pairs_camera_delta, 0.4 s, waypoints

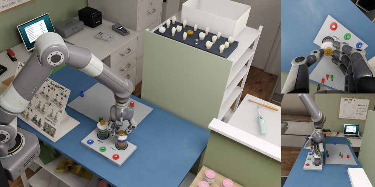R -94 188 1574, -4 77 63, -100 -7 3, 27, tips 0 -25 176, 30 22 178, 0 25 178, -30 24 178. Base. Camera 1274, 4 -78 -63

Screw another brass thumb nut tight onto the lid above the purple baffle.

position x=-1 y=+1 z=+0 rotation rx=-0.7 ry=+13.2 rz=+10.7 grip=-17 thumb thumb_x=+0 thumb_y=+8 thumb_z=-3 index index_x=+0 index_y=-4 index_z=-1 middle middle_x=+0 middle_y=-7 middle_z=-2 ring ring_x=+0 ring_y=-5 ring_z=-1 | base forward=+0 left=+0 turn_left=+0.0
